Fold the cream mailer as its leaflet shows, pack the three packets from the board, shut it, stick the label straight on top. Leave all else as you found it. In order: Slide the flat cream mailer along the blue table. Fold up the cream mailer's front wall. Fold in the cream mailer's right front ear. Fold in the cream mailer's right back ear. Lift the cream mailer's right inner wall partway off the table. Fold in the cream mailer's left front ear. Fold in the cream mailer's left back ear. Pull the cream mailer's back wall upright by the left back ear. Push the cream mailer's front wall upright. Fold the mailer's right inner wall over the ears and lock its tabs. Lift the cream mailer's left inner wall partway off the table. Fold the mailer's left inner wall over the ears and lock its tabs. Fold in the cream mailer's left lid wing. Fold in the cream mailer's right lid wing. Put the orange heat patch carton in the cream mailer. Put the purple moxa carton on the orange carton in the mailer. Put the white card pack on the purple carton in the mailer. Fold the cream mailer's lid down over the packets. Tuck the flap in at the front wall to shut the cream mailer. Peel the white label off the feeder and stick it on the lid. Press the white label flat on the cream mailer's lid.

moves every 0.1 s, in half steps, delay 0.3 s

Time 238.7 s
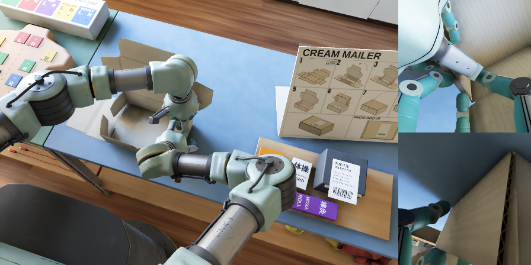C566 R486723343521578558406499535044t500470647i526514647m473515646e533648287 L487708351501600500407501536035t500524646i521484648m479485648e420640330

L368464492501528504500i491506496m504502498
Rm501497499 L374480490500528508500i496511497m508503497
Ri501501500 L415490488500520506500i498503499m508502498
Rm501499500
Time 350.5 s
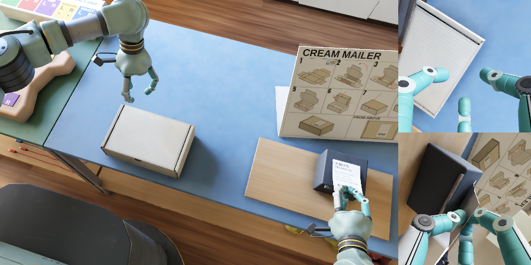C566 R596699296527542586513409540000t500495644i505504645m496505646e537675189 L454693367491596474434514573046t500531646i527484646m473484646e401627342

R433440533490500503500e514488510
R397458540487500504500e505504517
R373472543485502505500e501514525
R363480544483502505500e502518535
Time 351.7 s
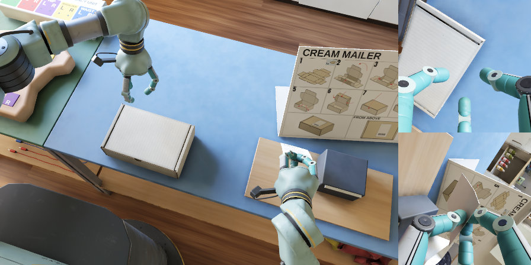C566 R554683314526559577518419556000t500495644i505504645m496505646e542676205 L454693367491596474434514573046t500531646i527484646m473484646e401627342

R365504564504500499500
R364506569506500498500
R361508565506500498500
R357508558508500498500
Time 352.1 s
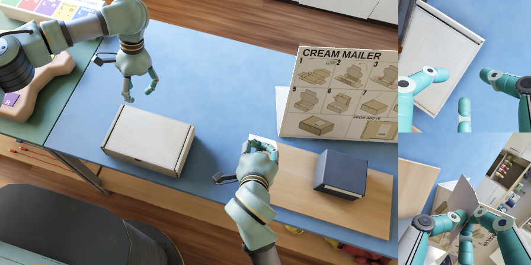C566 R535683321526560576519420557000t500495644i505504645m496505646e538683218 L454693367491596474434514574046t500531646i527484646m473484646e401627342

R353506545510500497500
R351504533511500497500
R351502518511500497500e379544547
R354502507513500496500e388536532
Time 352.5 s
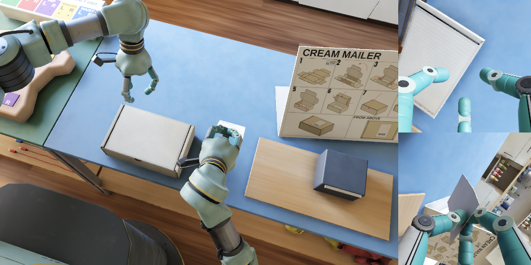C566 R514685331526557578518418554000t500495644i505504645m496505646e522695236 L454693367491596474434514573046t500531646i527484646m473484646e401627342

R356502496513500496500e400528520
R359502491515500495500
R360504494515500495500
R374504499515498495500e434508518
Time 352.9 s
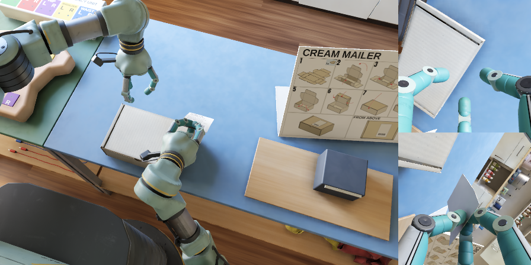C566 R491686335528552581517415549000t500495644i505504645m496505646e503703245 L454693367491596474434514573046t500531646i527484646m473484646e401627342

R411504502e463502517
Re488498516
hold
R495498497502500499500
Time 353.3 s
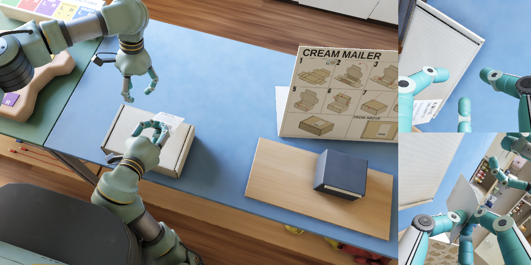C566 R470687335529545585515411542000t500495644i505504645m496505646e488707246 L454693367491596474434514573046t500531646i527484646m473484646e401627342

hold
hold
hold
R499524498
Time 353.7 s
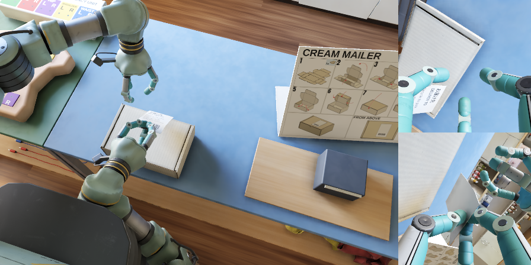C566 R464687335529542586514409540000t500495644i505504645m496505646e486707248 L454693367491596474434514573046t500531646i527484646m473484646e401627342

R501548496e532498482
R500562492e546496478
R498560488e544494480
R499542490e530494489
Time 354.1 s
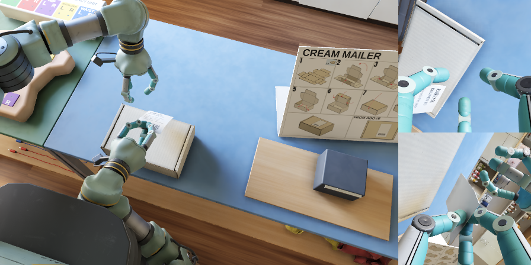C566 R464688335529542586513409540000t500495644i505504645m496505646e487707247 L454693367491596474434514573046t500531646i527484646m473484646e401627342

hold
R499508496
hold
hold
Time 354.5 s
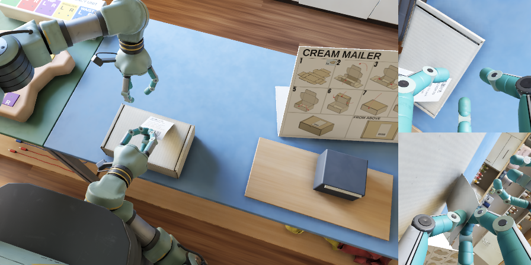C566 R464697334529542586513409540000t500495644i505504645m496505646e493706244 L454693367491596474434514573046t500531646i527484646m473484646e401627342

hold
R495506491496500501500e504498507 L519504467502500499500
R493516485492500502500e509496508 L538514438504500499500
R490526480487500504500e504498505 L555522412506500498500
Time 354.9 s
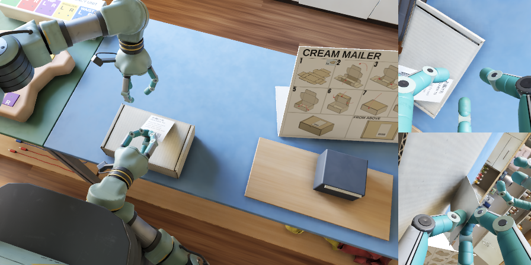C566 R464698334529542586513409540000t500495644i505504645m496505646e494706243 L454693367491596474434514573046t500531646i527484646m473484646e401627342

R492532480481500506500e501498504 L559528405505500496500
R492532480473500508500e494498508 L559538407
R495530483470500511500e490498514 L552548415
R494520487476500509500e490498516 L536540439
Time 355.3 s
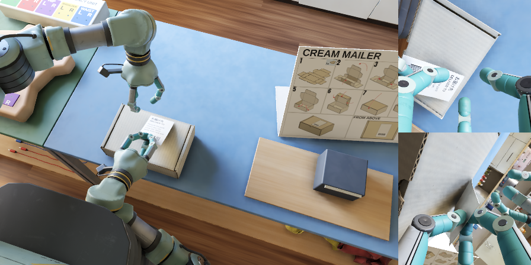C566 R463701332528546584514411544000t500495644i505504645m496505646e494706243 L459695358491597476434512574046t500531646i527484646m473484646e401628342

L520524463
hold
hold
L499498496
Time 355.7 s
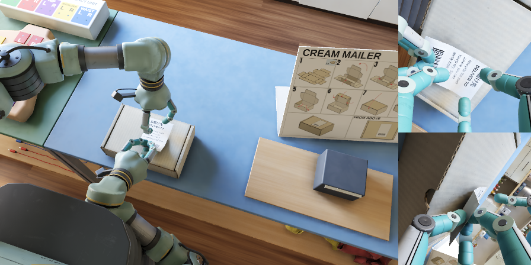C566 R462706329526559577519419556000t500495644i505504645m496505646e493706244 L467702346492597477434512574046t500531646i527484646m473484646e405632340

hold
Rt500521485i472482474m530481472
R500496500t500508496i489493493m511493493
R501494502t500499500i501500500m499500500
R501492504t500498500i502501500m498501500
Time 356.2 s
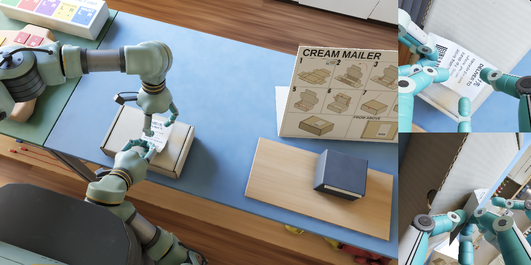C566 R462707329525560576519420557000t500495644i505504645m496505646e493706245 L468703345493597477434513574046t500531646i527484646m473484646e406633340

R501490504t500497499i502501499m498501499
R501490504t500496499i503502499m497502499
R501490504t500488501i508504500m490505500 L498500499
R501490504t500486502i508504501 L498510499
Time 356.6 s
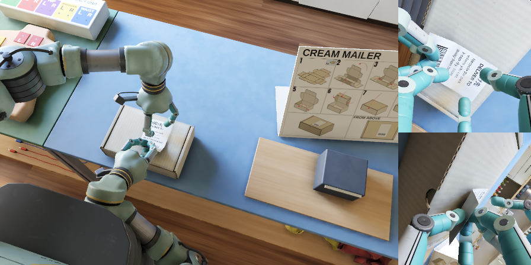C566 R462706329525560576519420557001t500492645i507505646m494506647e493706245 L468703345493597477434513574046t500531646i527484646m473484646e406633340

R501490504t500486502i507503501 L497524497
Rt500491501m496501500 L496534495
Rt500494501 L498538494
Rt500498501 L499528496
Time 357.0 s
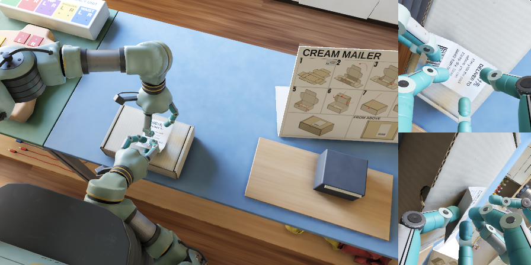C566 R462705330525560576519420557017t500482645i513509646m487509646e492706246 L468703345493597477434513574046t500531646i527484646m473484646e406633340

Rt500500501
Rt500503500
Rt500504500 Lt500501501
Rt500504499 Lt500499501i497502500m502502500
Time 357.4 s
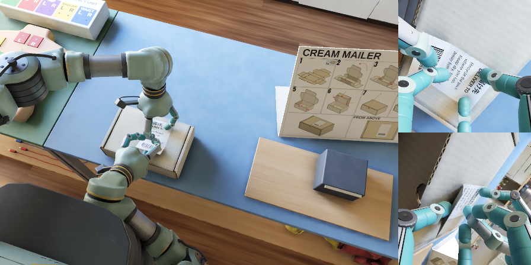C566 R463704331525560576519420557029t500472647i517510646m483510646e492706247 L468708345492597477434512574045t500530646i527484646m474484646e406637339

Rt500504499 Lt500496499i493504498m506505498
Lt500494498i490506497m509507497
Rt500503499 L500510494t500496499i494504498m506505498
R499496496t500503500 Lt500500501i500501500m500500501
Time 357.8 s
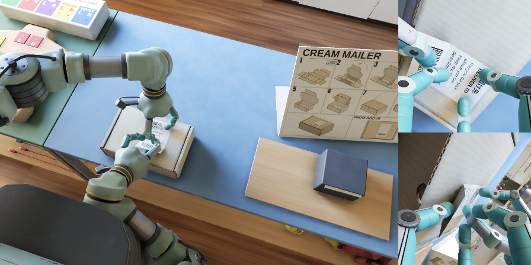C566 R463704331525560576519420557027t500476647i517510646m483510646e492706247 L468708345492597478433512574044t500530646i526484646m474484646e406637339

R497496490 Lt500508504i508495503m492495503
R496496487 Lt500509504
R493498483 Lt500510504i506496502m491495503
R493496483 Lm492496502
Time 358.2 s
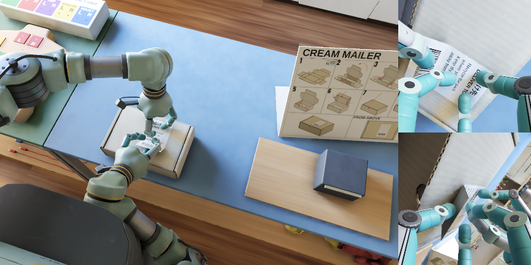C566 R463704331525560576519420557025t500478647i517510646m483510646e492706247 L467709346492597478434511574029t500525643i519489644m481489644e406637339

R492496481t500504498 Lt500510504m492496502
R492494480 Lt500510504m492496502
R491494478t500505497e497502497 Lt500511504
R491494478t500505497e502500499 L496510499500500500500t500512503m493497502
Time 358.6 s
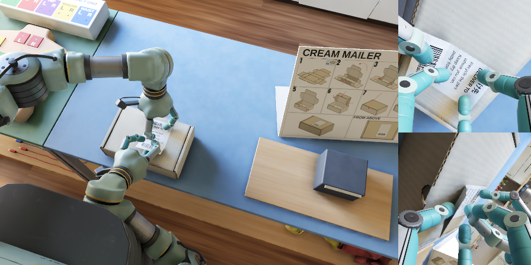C566 R462705329526560576519420557026t500477648i517510646m483510646e492706245 L468708345492597478434512574041t500527645i526485647m477486645e406637339

R493494477e505498503 Lt500513503m493498502
R492494475t500506496e502498501
R489492470e499500498 Lt500514504
R489492470e497500497 Lm492500503
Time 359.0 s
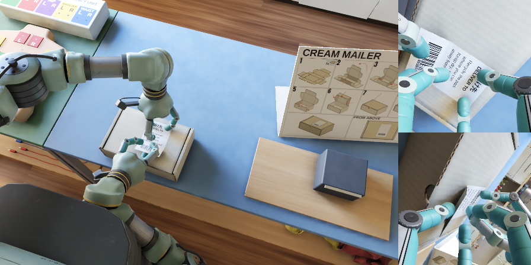C566 R461705327526560576519420556026t500477648i517510646m483510646e492706245 L468708345492597477434512574043t500527646i527484647m474483646e406637339

Rt500500501 Lt500513503m493500502
Rt500498502 L494514500m494500502
Rt500498502
hold
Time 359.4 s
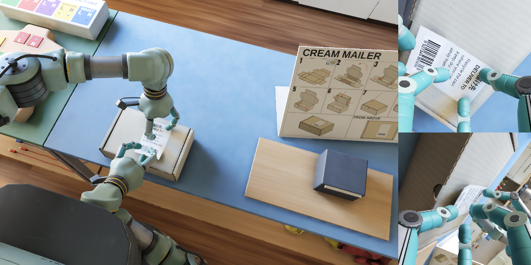C566 R460704323525560576519420557022t500482644i517510646m483510646e492706244 L468708345492597478434512574046t500530647i527484647m473483647e406637339

hold
hold
Lt500512502
Lm495500501
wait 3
R499480498
R501464496499496498500 Lt500511503
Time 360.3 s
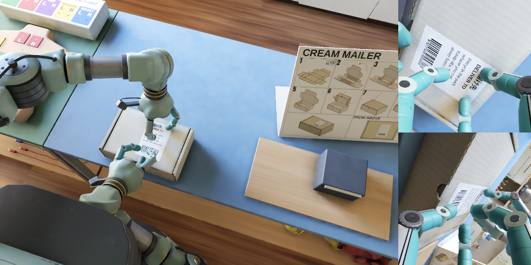C566 R460704323525560576519420557024t500480646i517510646m483510646e493706244 L469708345493597478434512574047t500532646i527484647m473484647e406637339

R506466500498486499500 Lt500510503
R515484508496472499500e567478515
R528506517496460499500e629456517 Lt500510502m496500502
R542518521494452500500e674432516 Lt500510502
R555520517494450502500e694410506
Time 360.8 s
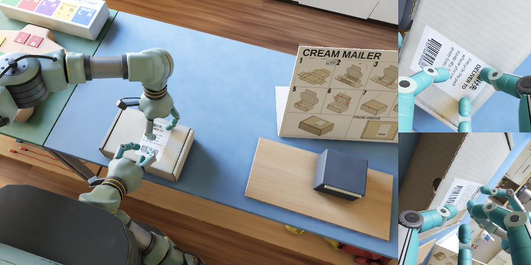C566 R460700322524560576518420558024t500480646i517510646m483510646e491707244 L468708345493597478434512574046t500531646i527484647m472484647e406637339

R562512510494448502500e694390491 Lt500509502
R565502501496448501500
R563490493498446501500
R555478483499446502500 Lt500508502m496500501
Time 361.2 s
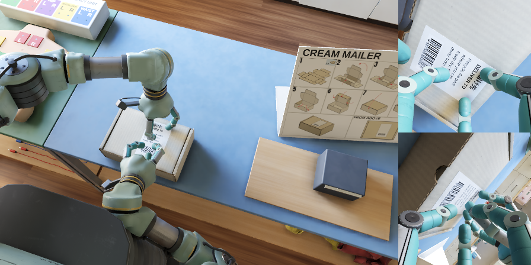C566 R465702325507562578504422562024t500480646i517510646m483510646e513698247 L469708345493597478434512574046t500532646i527484647m473484647e406637339

R543470476501446502500
R531464472501446502500 Lt500507502
R522466475501446502500
R521478487501446502500
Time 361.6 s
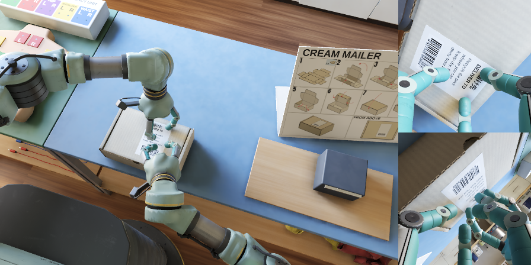C566 R474702325485564576486423562024t500480646i517510646m483510646e539680242 L469708345493597478434512574046t500532646i527484647m473484647e406637339

R525490505502446501500 Lt500507502
R528500517503446503500
R530504524503448503500 Lt500506502
R528514525503458503500
